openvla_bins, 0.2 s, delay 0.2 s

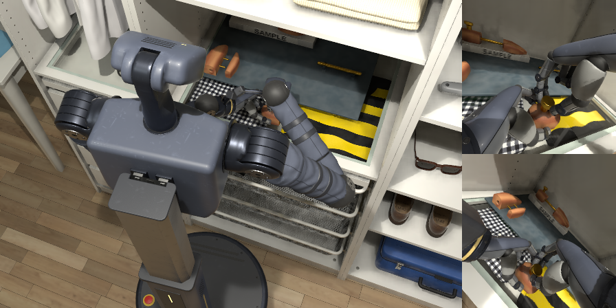R 124 -157 1699, 3 50 87, 11 -86 49, 19, tips 15 29 124, 24 63 125, 6 64 124, -10 40 58, -21 40 53. L 127 -131 1744, 80 53 30, -37 82 -45, 46, tips 16 -16 124, 24 -77 125, 7 -78 126, -10 -43 56, -22 -42 51. Base. Camera 2424, -4 -50 -86

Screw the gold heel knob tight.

128 127 129 131 145 160 12 128 128 128 128 129 129 128 128 128 127 129 127 128 129 127 128 128 128 128 128 128 83 128 128 128 128 128 128 128 128 128 128 128 128 128 128 128 128 128 128
